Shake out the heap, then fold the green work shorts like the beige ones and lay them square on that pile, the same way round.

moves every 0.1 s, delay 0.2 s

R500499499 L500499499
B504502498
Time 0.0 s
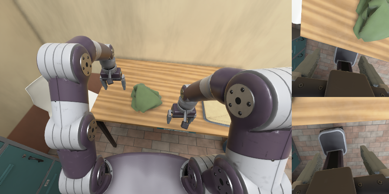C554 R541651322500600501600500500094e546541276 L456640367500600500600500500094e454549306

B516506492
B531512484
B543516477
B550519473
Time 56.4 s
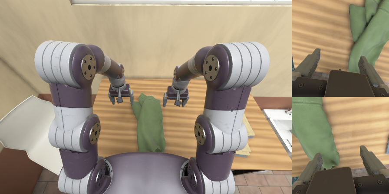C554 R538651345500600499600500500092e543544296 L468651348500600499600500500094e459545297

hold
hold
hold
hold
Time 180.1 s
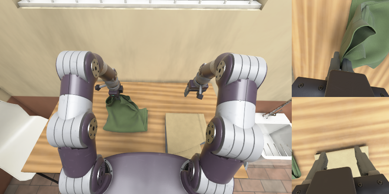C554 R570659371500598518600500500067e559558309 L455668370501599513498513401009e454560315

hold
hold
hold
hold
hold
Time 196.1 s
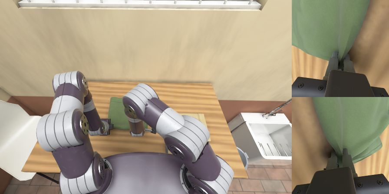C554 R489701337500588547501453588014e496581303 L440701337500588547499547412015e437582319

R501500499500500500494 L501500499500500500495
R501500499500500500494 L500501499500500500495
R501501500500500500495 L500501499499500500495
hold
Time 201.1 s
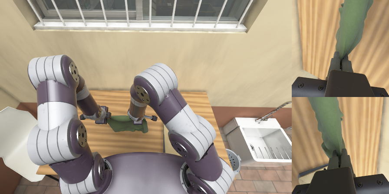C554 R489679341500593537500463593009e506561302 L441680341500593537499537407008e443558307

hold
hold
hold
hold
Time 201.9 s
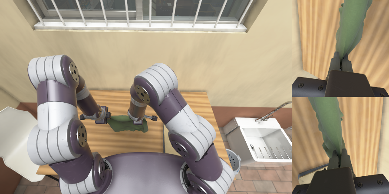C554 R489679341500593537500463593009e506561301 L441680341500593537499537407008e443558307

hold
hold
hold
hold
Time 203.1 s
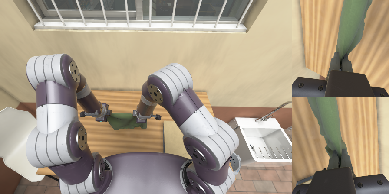C554 R489675344480590539505461592009e519560298 L441675344496593537499537407008e446554304

R506469499491503497500e509490492 L506470505493503500500e506482483
R508470498490505495500 L509469507493505500500
R513474497490508496500 L513474511495508501500
R517480496491511497500e507485498 L518481515497511502500e505496496
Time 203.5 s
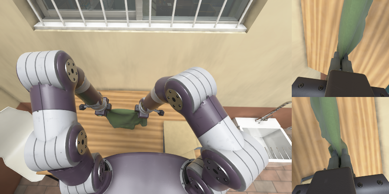C554 R491664344480594529509472596009e526555292 L443664347497596529494529404008e449548298

R518485496493512498500 L522486518499513502500
R519489496494513499500 L524488518500513502500
R519493496495514500500 L525493519501514501500
R519497495496514500500 L526497519501514501500
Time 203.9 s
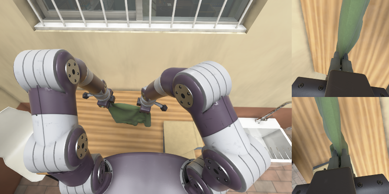C554 R498658343487597522524482595009e529550291 L451658354499596526477525406008e452547297

R518498495497514501500 L527499519502515502500
R517499496498514501500 L527498519503515502500
R517499496498514501500 L528499518503515502500
R517499496499514501500 L529499518503514502500
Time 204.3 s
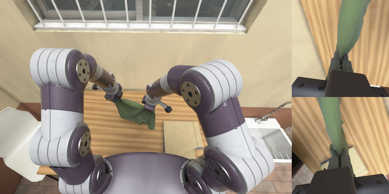C554 R505657342490598519541487590009e532549290 L460657361501596527460526412008e457549301

R517499497499515502500 L529499519503515502500
R516499497499515502500 L530499519504515502500
R515499497499514501500 L531499518504515501500
R514499498499514501500 L531499517504514501500
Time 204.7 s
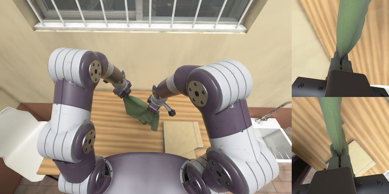C554 R512657341491598519560490580009e535548289 L472657370504595530442527423008e462553306

R514498499499514502500 L531499517504514502500
R513498499500514502500 L531499516504515502500
R513499499500515502500 L532499516504515502500
R512499499499514502500 L531499515504514502500
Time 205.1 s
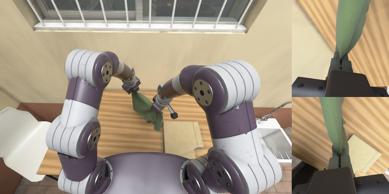C554 R518657341493598520576493564008e537547288 L487657378509594533426528440008e467556309

R510499500499511501500 L525499512504512502500
R507498500500508500500 L518499509503508501500
L509499505502505500500
hold
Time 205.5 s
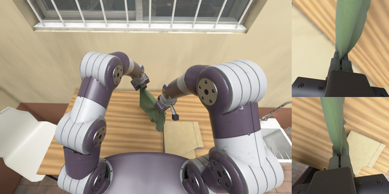C554 R522657341494598519585495552008e538547288 L497657383512593535417528453008e472560312

hold
R500499498 L499499499
hold
hold
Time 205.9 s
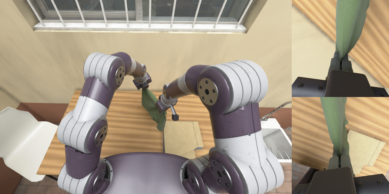C554 R523657341494598520587495550008e539547288 L498657384513593535415529455008e472560313

hold
hold
hold
hold
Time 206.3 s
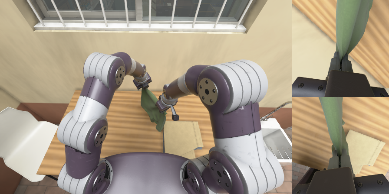C554 R523657341494598520587495550008e538547288 L498657384513593535415529455008e472560313

hold
hold
hold
hold
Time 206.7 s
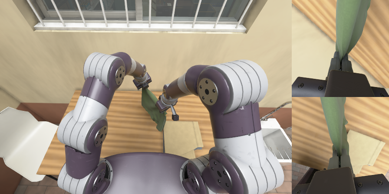C554 R523657341494598520587495550008e539547288 L498657384513593535415529455008e472560313

hold
hold
hold
hold
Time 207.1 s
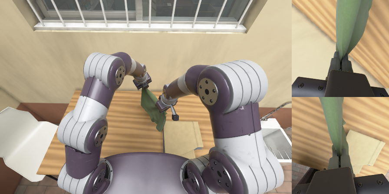C554 R523657341494598520587495550008e539547288 L498657384513593535415529455008e472560313

hold
hold
hold
hold
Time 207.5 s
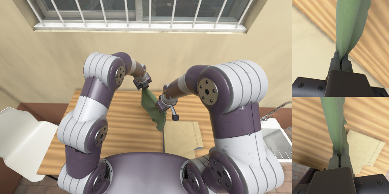C554 R523657341494598520587495550008e539547288 L498657384513593535415529455008e472560313

hold
B500497495
B499491484
B498484469
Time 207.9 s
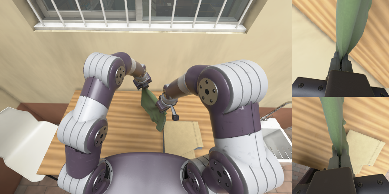C554 R523657341494598520587495550008e539547288 L499657384513593535415529455008e473560313

R504499498500501501500 B497477455
B496470443
B495464433
B494461427
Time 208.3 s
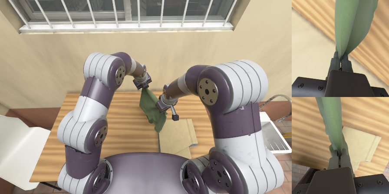C554 R523657341494598520587495549008e543547286 L499657383513593535415529455008e477560313

B494460425
B494461425
B494463429
B495466436
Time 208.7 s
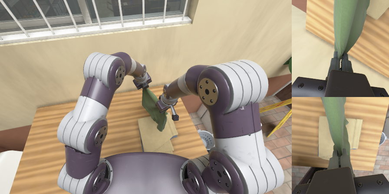C554 R522657341494598520587496549008e538547287 L498657383513593535415529455008e471560312

R498498498 B496471445
B497478458
B498485472
B499493487
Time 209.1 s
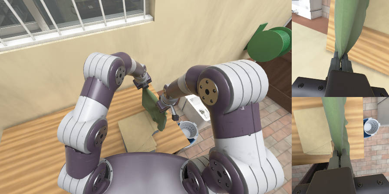C554 R522657341494598520587496549008e539547287 L498657383513593535415528455008e472560313

hold
hold
hold
hold
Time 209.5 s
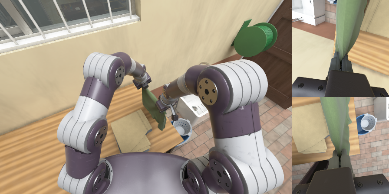C554 R522657341494598520587495549008e538547288 L498657384513593535415529455008e471560313

hold
R501499498 L501499498500500500500
hold
R499499499
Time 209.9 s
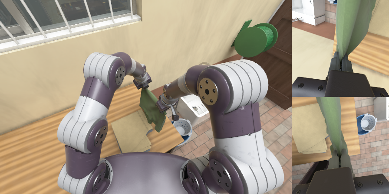C554 R523657341494598520587495549008e538547288 L498657384513593535415529455008e472560313

hold
hold
hold
hold
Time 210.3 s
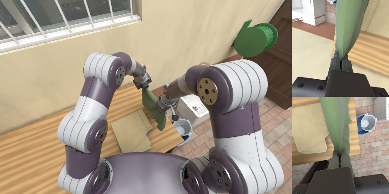C554 R523658341494598520587495549008e539547288 L498657383513593535416529455008e472560313

hold
hold
hold
hold
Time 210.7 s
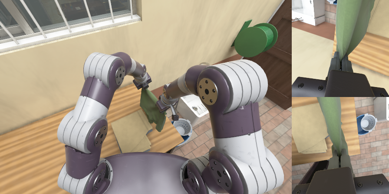C554 R523657341494598520587495549008e539547288 L498657383513593535416529455008e472560313

hold
hold
hold
hold
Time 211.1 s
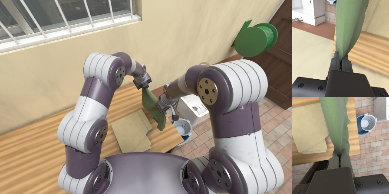C554 R523657341494598520587495549008e539547288 L498657383513593535416529455008e472560313

hold
hold
hold
hold
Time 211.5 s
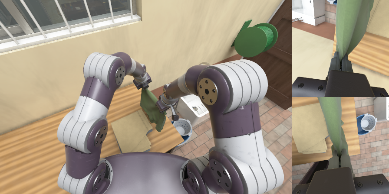C554 R523657341494598520587495549008e539547288 L498657383513593535416529455008e472560313

hold
hold
hold
hold
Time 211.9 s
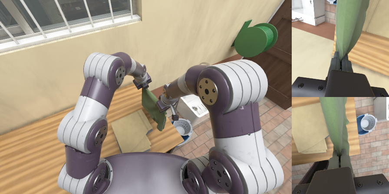C554 R523657341494598520587495549008e539547288 L498657383513593535416529455008e472560313

hold
hold
hold
hold
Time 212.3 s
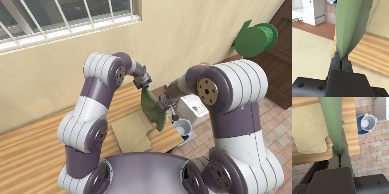C554 R523657341494598520587495549008e539547288 L498657383513593535416529455008e472560313

hold
hold
hold
hold
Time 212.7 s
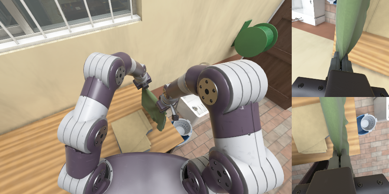C554 R523657341494598520587495549008e539547288 L498657383513593535416529455008e472560313

hold
hold
hold
hold
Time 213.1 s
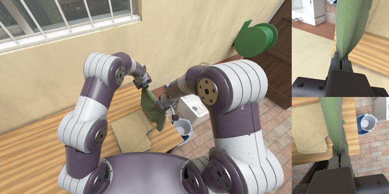C554 R523657341494598520587495549008e539547288 L498657383513593535416529455008e472560313

hold
hold
hold
hold
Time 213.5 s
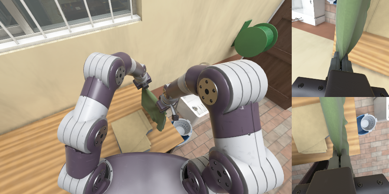C554 R523657341494598520587495549008e539547288 L498657383513593535416529455008e472560313

hold
hold
hold
hold
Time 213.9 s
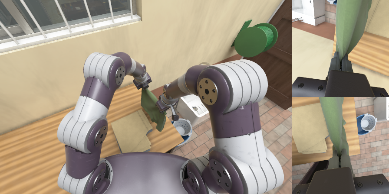C554 R523657341494598520587495549008e539547288 L498657383513593535416529455008e472560313

hold
R504502501500500498500 L504502502
R509506503500500496500 L510506504501500500500
R515510506501501495500 L516510507502500499500
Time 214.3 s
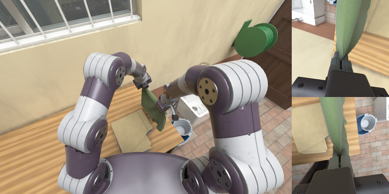C554 R523658342494598520587495549008e538547288 L498658384513593535416529455008e472561313

R519513508501502494500 L520513508502501498500
R520515509501502492500 L521515509502501498500
R519517508501501492500 L520516508502501498500
R513518505501501492500 L513518505
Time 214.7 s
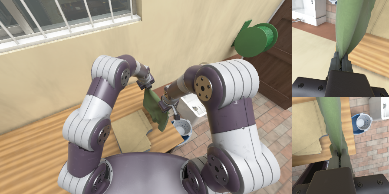C554 R529663345502598520587488548008e538551294 L505663387515592536416530456008e477567317

R506520502501501491500 L506520501
R498521498501501492500 L498522497
R492522494501501493500 L492522494501500500500
R488522492501500495500 L487521492
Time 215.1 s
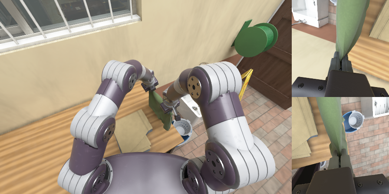C554 R534671347513597521586478547008e535558298 L510671389516592537416532456008e479574320

R486521491501500496500 L486521491501500501500
R486521491500500496500 L485521491
R485520490500500497500 L485521491
R483518489500500497500 L483518490500500501500
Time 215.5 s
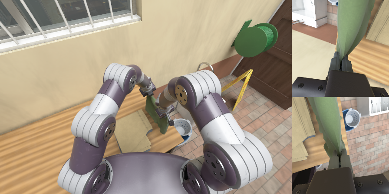C554 R529681344520596521584472546008e529567300 L506681386515591537416532456008e478577322

R481515488500500498500 L481515488500500502500
R479513487499500499500 L478512486500500503500
R478511486498500499500 L477511486499499502500
R477510486 L477510486499499502500
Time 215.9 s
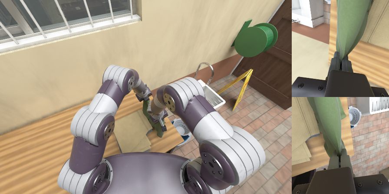C554 R522689340524595521583469546008e522573300 L498689382514592537415530456008e476579323

R476508486498500500500 L476508487499500503500
R475506485 L475506486499500503500
R474504484498500501500 L473504485499500503500
R474503484497500501500 L473503484499500503500
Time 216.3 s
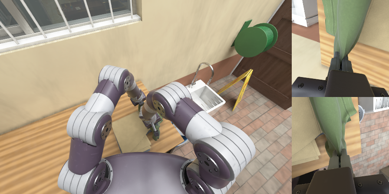C554 R511693334526595518583469547008e515577299 L487693376510593536415527455008e471579322

R475503484497500501500 L474502484499499503500
R479503487498500501500 L478502487499499503500
R485502490 L484501491
R493500494499500501500 L492500495
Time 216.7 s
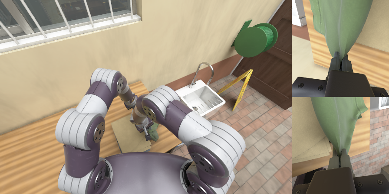C554 R501695328525596515583471548008e509578297 L478695370508594534414524454008e466580318

R498499498
hold
L501498500
hold
